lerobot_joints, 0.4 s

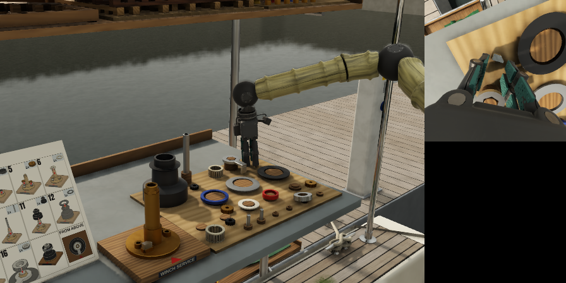R joints 122 49 46 87 -68 -80 -4, 799 -432 40, -9 -5 -99, -52 86 0, 35. Torso joints 550. Camera 210 1055 684, 42 -84 -34, -89 -45 1
{"j1.pos": 122.3, "j2.pos": 49.2, "j3.pos": 46.2, "j4.pos": 87.1, "j5.pos": -68.3, "j6.pos": -80.0, "j7.pos": -4.3, "grip.pos": 31, "t1.pos": 550.3}

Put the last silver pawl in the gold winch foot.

{"j1.pos": 122.3, "j2.pos": 49.3, "j3.pos": 46.1, "j4.pos": 87.1, "j5.pos": -68.3, "j6.pos": -79.9, "j7.pos": -4.4, "grip.pos": 14, "t1.pos": 550.2}
